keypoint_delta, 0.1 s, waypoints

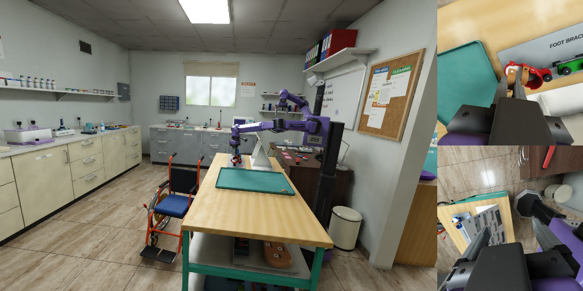R 652 63 1909, 0 100 0, 100 0 -7, 94. L 157 399 1491, 0 100 1, 56 -1 83, 15. Base. Camera 523, 1 22 98, 100 -5 0

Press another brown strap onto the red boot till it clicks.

R500500500 L500501501491500486508500511 B500500500
